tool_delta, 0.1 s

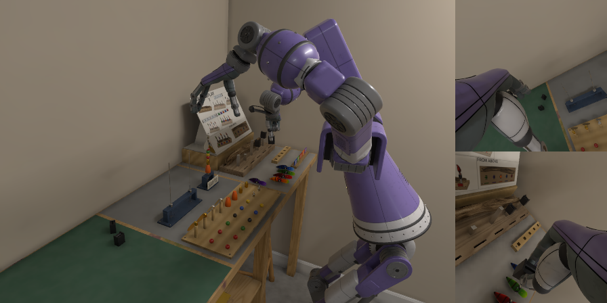R 216 517 1432, 11 99 -5, 24 2 97, 7, tips 15 29 124, 16 58 126, 7 45 63, -10 43 56. L -24 248 900, 0 100 0, 95 0 -32, 96, tips 15 12 123, 21 -106 124, 4 -106 125, -13 -107 122. Base. Camera 711, 1 38 92, 100 -3 0

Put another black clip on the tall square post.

R500499500500500500493t501510497i501491497m500500500r500500500 L499500500500500500500 B496493495
